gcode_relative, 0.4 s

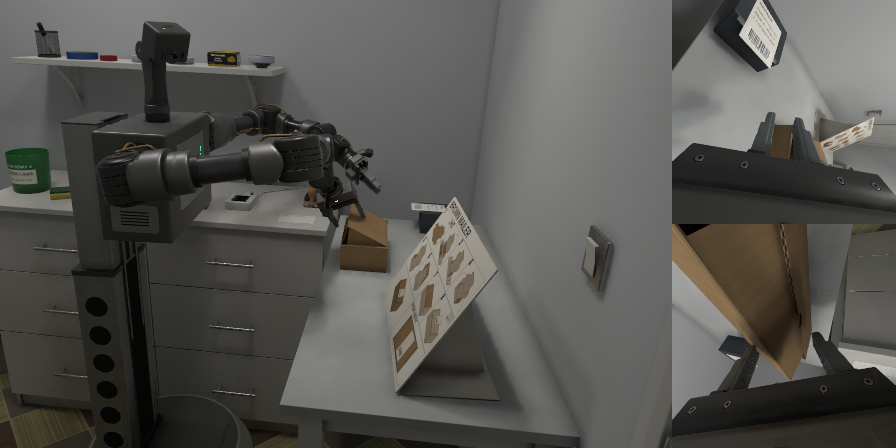R 555 139 109, 40 48 -78, -91 6 -42, 76. L 639 369 143, 68 -54 -50, -1 -68 73, 25. Base. Camera 573 -1349 628, -4 94 -34, 100 5 4

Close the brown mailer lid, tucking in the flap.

T1 G91 G1 X-5.8 Y0.4 Z-17.0 A0.5 B9.4 C-0.2 S75.0
T2 G91 G1 X28.3 Y20.1 Z-10.0 A-14.3 B7.0 C1.3 S25.2
